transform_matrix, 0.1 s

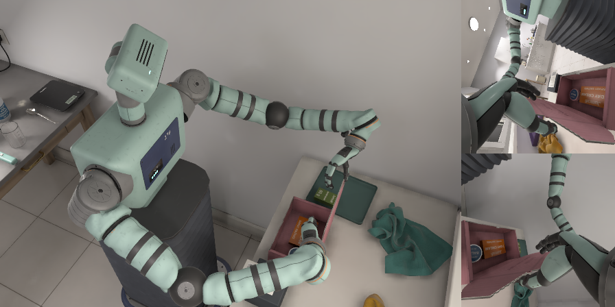R 549 23 236, 22 42 -88, -51 82 26, 60, tips 13 4 104, 18 76 105, 4 76 105. L 551 246 236, 22 -42 -88, 51 82 -26, 61, tips 13 -3 105, 18 -77 105, 3 -76 105. Base. Camera 614 -583 1251, -31 59 -75, 90 44 -3
right matrix: -0.830 -0.511 0.225 0.549 -0.390 0.818 0.422 0.023 -0.400 0.263 -0.878 0.236; gripper: 0.060; thumb: 0.013 0.004 0.104; index: 0.018 0.076 0.105; middle: 0.004 0.076 0.105
left matrix: -0.834 0.506 0.219 0.551 0.389 0.821 -0.417 0.246 -0.391 -0.262 -0.882 0.236; gripper: 0.061; thumb: 0.013 -0.003 0.105; index: 0.018 -0.077 0.105; middle: 0.003 -0.076 0.105
base: 0.000 0.000 0.000

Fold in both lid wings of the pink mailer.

right matrix: -0.833 -0.509 0.216 0.563 -0.394 0.821 0.413 0.025 -0.388 0.259 -0.885 0.226; gripper: 0.062; thumb: 0.013 0.002 0.104; index: 0.018 0.077 0.105; middle: 0.004 0.077 0.105
left matrix: -0.833 0.507 0.221 0.563 0.390 0.822 -0.415 0.245 -0.392 -0.260 -0.882 0.227; gripper: 0.062; thumb: 0.013 -0.002 0.105
